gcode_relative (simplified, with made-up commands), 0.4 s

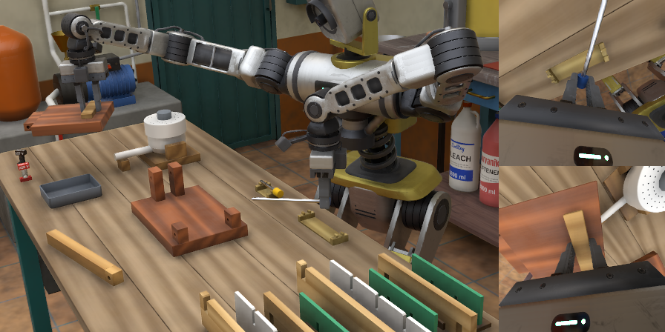R 357 -590 1018, -2 1 -100, -63 77 2, 28. L 303 97 905, 0 0 -100, -88 -48 0, 17. Base. Camera 1478 932 1572, -69 -62 -37, -64 76 -6

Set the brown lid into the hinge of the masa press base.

T1 G91 G1 X11.3 Y53.0 Z2.4 A0.9 B0.3 C16.1 S17.9
T2 G91 G1 X-16.8 Y-26.8 Z-1.6 A-0.4 B0.1 C16.2 S0.0
